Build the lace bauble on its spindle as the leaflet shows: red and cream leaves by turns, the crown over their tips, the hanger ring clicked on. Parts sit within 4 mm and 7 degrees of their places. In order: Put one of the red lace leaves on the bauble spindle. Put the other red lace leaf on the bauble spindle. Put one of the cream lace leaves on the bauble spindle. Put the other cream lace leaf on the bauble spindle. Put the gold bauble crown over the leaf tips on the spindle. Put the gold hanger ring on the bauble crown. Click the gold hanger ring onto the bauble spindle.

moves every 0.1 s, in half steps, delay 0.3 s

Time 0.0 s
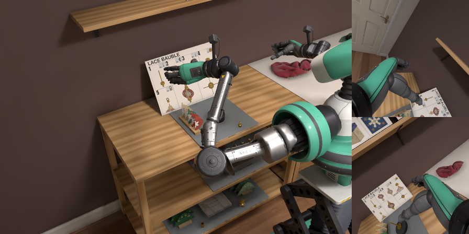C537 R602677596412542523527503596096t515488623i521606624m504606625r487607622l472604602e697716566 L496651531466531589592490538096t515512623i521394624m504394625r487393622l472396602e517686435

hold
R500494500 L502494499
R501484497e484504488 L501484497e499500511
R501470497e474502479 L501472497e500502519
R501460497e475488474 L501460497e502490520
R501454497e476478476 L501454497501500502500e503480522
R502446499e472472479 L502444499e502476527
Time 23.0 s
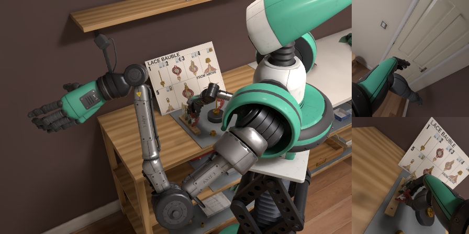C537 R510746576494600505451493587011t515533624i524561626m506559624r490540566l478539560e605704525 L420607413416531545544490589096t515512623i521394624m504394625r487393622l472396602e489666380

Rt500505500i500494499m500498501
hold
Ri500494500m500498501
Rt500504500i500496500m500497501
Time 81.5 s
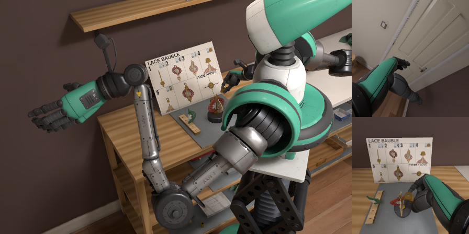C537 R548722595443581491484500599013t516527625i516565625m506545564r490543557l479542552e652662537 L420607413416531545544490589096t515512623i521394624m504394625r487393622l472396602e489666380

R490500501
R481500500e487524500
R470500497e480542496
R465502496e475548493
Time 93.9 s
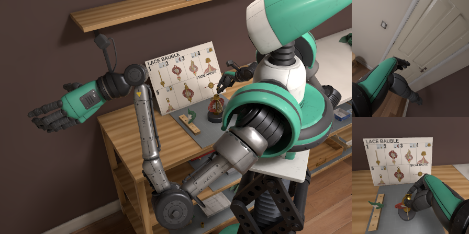C537 R540723595443582495492500600005t516530625i516556626m507544566r490542559l479541554e634691517 L420607413416531545544490589096t515512623i521394624m504394625r487393622l472396602e489666380

R500510500
R500508500
R500504500
hold
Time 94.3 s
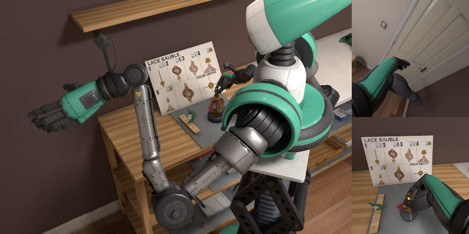C537 R538725595443582496494500600005t516530625i516556626m507544566r490542559l479541554e633691518 L420607413416531545544490589096t515512623i521394624m504394625r487393622l472396602e489666380

hold
Rt500505499i500496499m500500501
Rt500502500i500499500m500500501
R500500500t500499500i500501500m500500499
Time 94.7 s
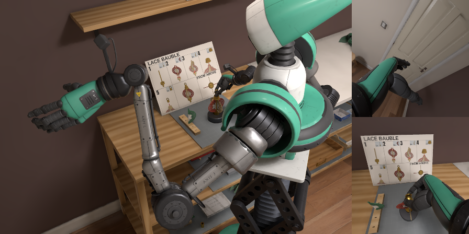C537 R538726595443582496493500600005t516530625i516556626m507544566r490542559l479541554e633691518 L420607413416531545544490589096t515512623i521394624m504394625r487393622l472396602e489666380

Rt500498500m500500499
Rt500498500i500502500
Rt500497500
Rt500495500i499507500m500500502r500500501l500500501
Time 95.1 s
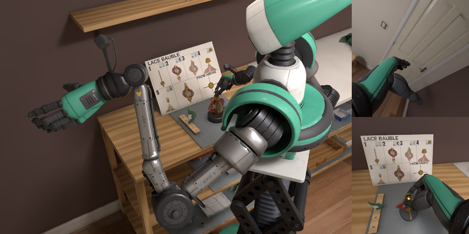C537 R538726595443582496494500600007t516529625i516557626m507544566r490542559l479541554e633691518 L420607413416531545544490589096t515512623i521394624m504394625r487393622l472396602e489666380

Rt499497499i499508499m500499503r500500502
Rt499500499m500498504l500499502
Rt499502500m500498504r500500502
Rr500500502l500500502
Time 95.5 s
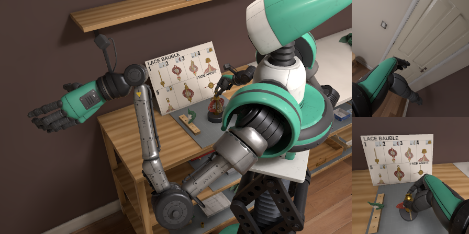C537 R538726595443582496494500600013t516525625i516561626m507544567r490542560l478541554e633691518 L420607413416531545544490589096t515512623i521394624m504394625r487393622l472396602e489666380

R500498500501492497500m499500502r500500502l500500502
R500496500501484497500t500501500m499501502r500500502
R501494502501476496500r500500502l500500502
R501492502502468493500m500501502
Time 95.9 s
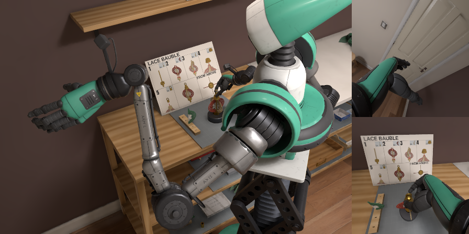C537 R538726595443582496493500600013t515526625i515566625m507542571r490542562l478540556e633691518 L420607413416531545544490589096t515512623i521394624m504394625r487393622l472396602e489666380

R501490502501464491500r500499501
R500488500502466493500r500499501l501499501
R500492500503472495500m500501501
R498494501501480496500r500499501
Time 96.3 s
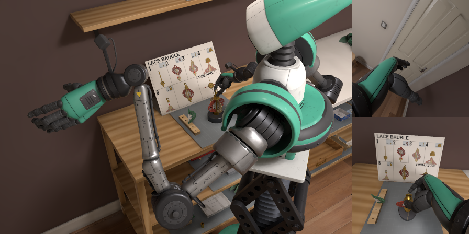C537 R538725595448584486473500596013t515526625i515567625m506543573r490542564l478540558e639685527 L420607413416531545544490589096t515512623i521394624m504394625r487393622l472396602e489666380

R497496499499490498500
R500498500
hold
hold
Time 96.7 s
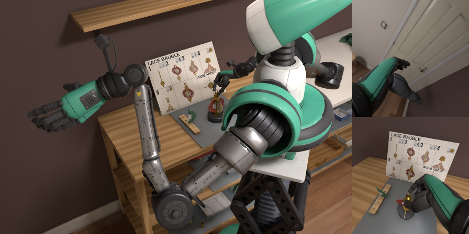C537 R538724595455587477455500590014t515526625i515567625m506543574r490541565l479539559e643676539 L420607413416531545544490589096t515512623i521394624m504394625r487393622l472396602e489666380

hold
R501500502
R503500503t500504500i500498500
R503498501500502500500t500506500i501493501
Ri501490501
R500500500t500506500i500495500
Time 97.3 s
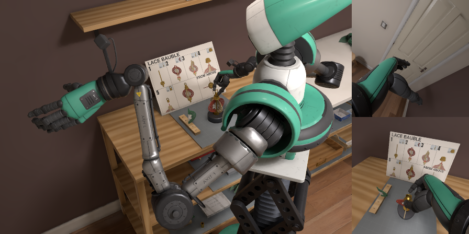C537 R539724595455586477455500589014t515526625i515567625m506544574r490540566l479539559e643675539 L420607413416531545544490589096t515512623i521394624m504394625r487393622l472396602e489666380

Rt500505499i500495499
Rt500503499i501495499
Rt500505498i501491498m500500498r500500499l500500499
Rt500499500i500499500m500499500r500500501l500500501
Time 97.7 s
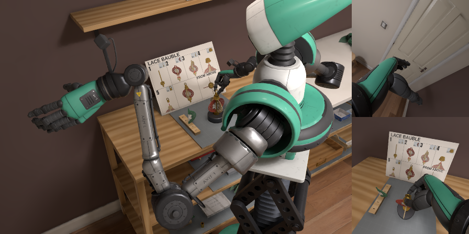C537 R539723595455586478456500590004t515532625i516559626m506544574r490540566l479539559e643676539 L420607413416531545544490589096t515512623i521394624m504394625r487393622l472396602e489666380

Rt500504499i500497499m500500499r500500499l500500499
R500502500t499498501i499504501m500500501r500500501l500500501
R500506500t500499500i500501500
R500508500t500503499i500497498m500500499r500500499l500500499
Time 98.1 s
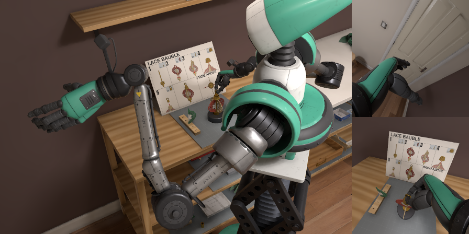C537 R539724595455586478456500590000t515537623i517552625m506544573r490540565l479539559e643676539 L420607413416531545544490589096t515512623i521394624m504394625r487393622l472396602e489666380

R500510500t500500501i500502501m500500501r499500500l501500500
R500512500t500499501i500502501
R499516498t500503499i500497499m499500500e499498504
R501520497t500505498i501495498m500500497r500500497l500500498
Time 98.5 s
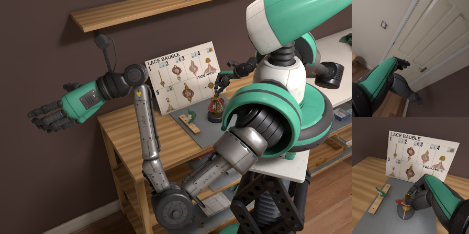C537 R539725595455586478456500590000t515537624i516554625m506544574r490540566l478539560e643676539 L420607413416531545544490589096t515512623i521394624m504394625r487393622l472396602e489666380

R502524499t499505498
R502526499m501500497l501500497
R502526499t499505499i500496499m500500497r500500497l501500497
Rm500500497
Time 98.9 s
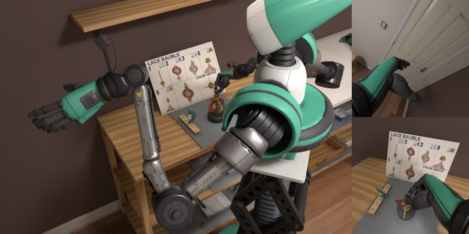C537 R539725595454586478456499590000t516537624i517553624m506544573r489540565l479539559e643675539 L420607412416531545544490589096t515512623i521394624m504394625r487393622l472396602e489666380

R503524497m500500497r500501498l500501498
R503514497
R501504497
R501496497499508496500
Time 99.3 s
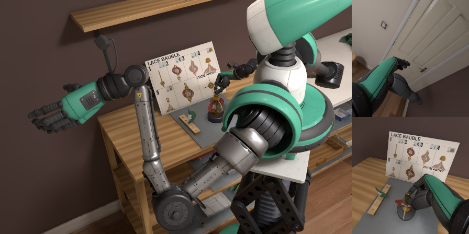C537 R538725595453586479456499590000t517537624i517553624m506544569r490540561l479539555e643676540 L420607412416531545544490589096t515512623i521394624m504394625r487393622l472396602e489666380

R501492497499514498500r500501499
R499492498500510500500i501495498
Rt500505498i501494498m500500499l500500499
R500496500i500496499r500501499
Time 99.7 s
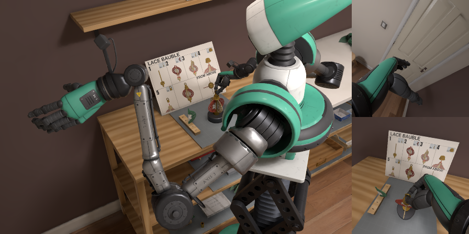C537 R539725595455587479458500591000t516538624i516553625m507544568r490541560l479540554e643676538 L420607413416531545544490589096t515512623i521394624m504394625r487393622l472396602e489666380

R500494500t500501499i500499500
R500494500t500501500
R500494500
Rt501502500
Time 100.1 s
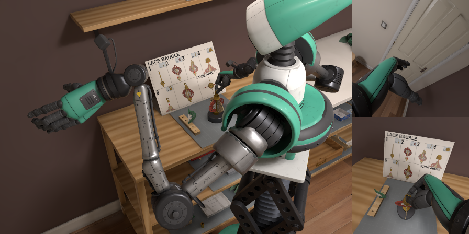C537 R539724595454587481462500593000t515540623i517551624m507544567r490542559l478540554e643678536 L420607412416531545544490589096t515512623i521394624m504394625r487393622l472396602e489666380

hold
hold
hold
hold
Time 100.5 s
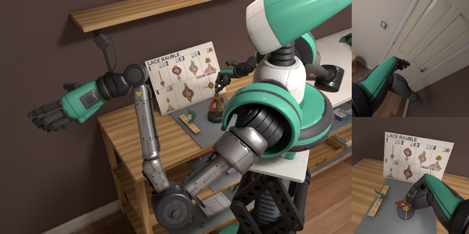C537 R539723595454587481462500593000t515539623i517551624m507544567r490542559l478540553e643678536 L420607413416531545544490589096t515512623i521394624m504394625r487393622l472396602e489666380

R500502500
R500504500
R500506500
R500506500
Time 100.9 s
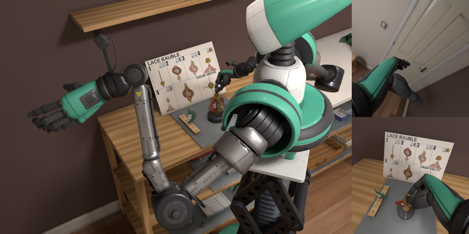C537 R539723595454587481462500592000t516540623i517551624m507544567r490542559l478540553e643678536 L420607413416531545544490589096t515512623i521394624m504394625r487393622l472396602e489666380

Rt500501500i500499500
Rt500499500i500501500
Rt500498500i500502500
Rt500497500i500502500
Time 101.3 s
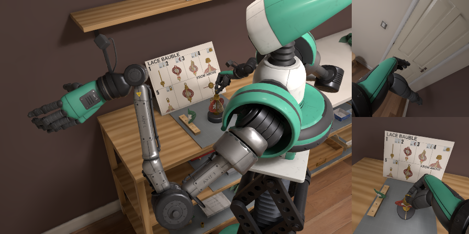C537 R539724595454587481462500592000t516540623i517551624m507544567r490542559l478540553e643678536 L420607413416531545544490589096t515512623i521394624m504394625r487393622l472396602e489666380

Rt500497500i499503500
Rt500494500i499507500m500500501r500500501l500500501
Rt500490501i499513501m500500502r500498503l500499503
Ri499512501m500501504r500498504l500499504
Rt500494501i499509501m500501504l501499504
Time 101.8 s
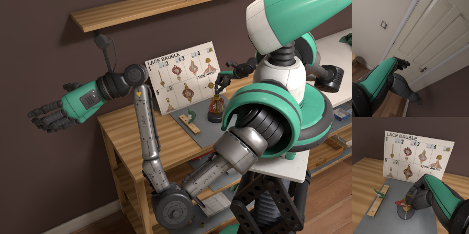C537 R539724595454587481462500592000t515537624i517553624m507544567r490542559l478540553e643678536 L420607413416531545544490589096t515512623i521394624m504394625r487393622l472396602e489666380

Rt500497500r500499503
Rm500500502r500500502l501500502
Rm500500502r500500502
hold
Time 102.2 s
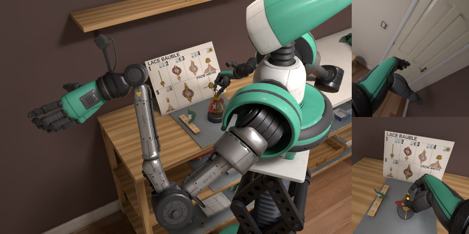C537 R539724595454587481462500592013t515528624i516566625m507544570r490540563l478539557e643678536 L420607413416531545544490589096t515512623i521394624m504394625r487393622l472396602e489666380

Rt500497500i500503500r500500501
R502492499t500492500i500508500m500499501r500500501
R504482501i500507500
R510468499
R520458496
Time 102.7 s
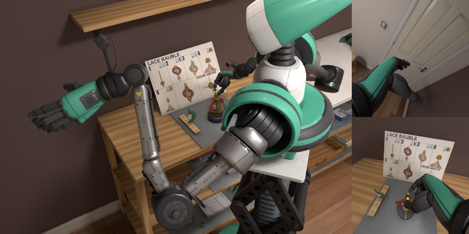C537 R539724595454587481462500592017t515525624i515569625m507545573r490540565l479539559e643678536 L420607413416531545544490589096t515512623i521394624m504394625r487393622l472396602e489666380

R542458487e523488459
R563462480e523500426
R576468474e513510403
R578476473e503516396
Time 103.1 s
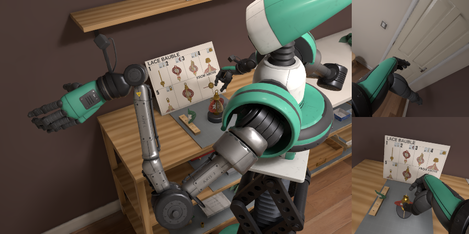C537 R542716594454587481462500593026t515519624i515575625m507544574r490540566l479539559e645676535 L420607413416531545544490589096t515512623i521394624m504394625r487393622l472396602e489666380

R562484478e495512418
R539490485e497502453
R519496494
hold
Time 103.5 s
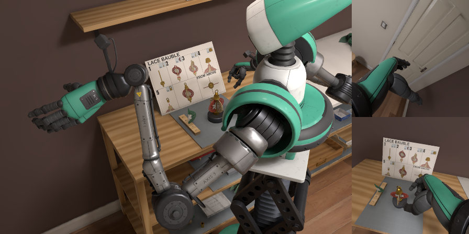C537 R558710589453587481462500593026t515519624i515575625m507544574r490540566l479539559e648677516 L420607413416531545544490589096t515512623i521394624m504394625r487393622l472396602e489666380

hold
hold
hold
hold
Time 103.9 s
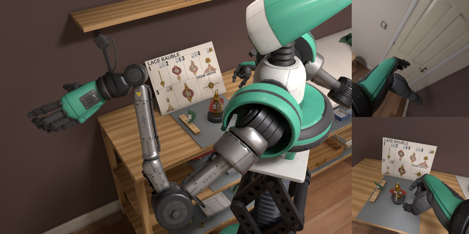C537 R562709588454587481462500593026t515519624i515575625m507544574r490540566l479539559e648677510 L420607413416531545544490589096t515512623i521394624m504394625r487393622l472396602e489666380

hold
hold
hold
hold
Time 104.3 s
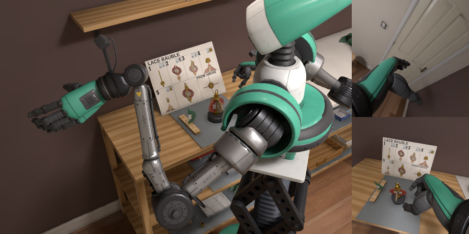C537 R562709588454587481462500592026t515519624i515575625m507544574r490540566l479539559e648677510 L420607413416531545544490589096t515512623i521394624m504394625r487393622l472396602e489666380

hold
hold
hold
hold
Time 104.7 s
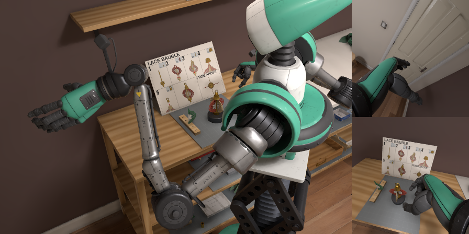C537 R562709588454587481462500593026t515519624i515575625m507544574r490540566l479539559e648677510 L420607413416531545544490589096t515512623i521394624m504394625r487393622l472396602e489666380

done
